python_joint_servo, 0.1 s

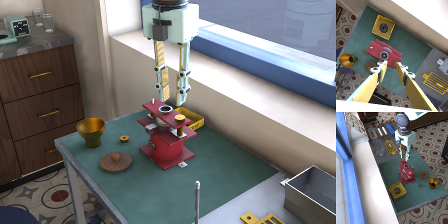R joints 49 39 90 0 51 107, 581 -632 231, 1 0 -100, 41 -91 1, 39. Torso joints 163. Base. Camera 67 -1357 677, 49 72 -49, 82 -57 -2
arm.servo_j([0.855, 0.674, 1.573, 0.004, 0.886, 1.863])
arm.gripper.move(0.039)
torso.move(0.163)
base.move(0.000, 0.000, 0.000)

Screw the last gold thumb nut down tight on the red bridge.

arm.servo_j([0.832, 0.602, 1.676, -0.001, 0.862, 1.562])
arm.gripper.move(0.040)
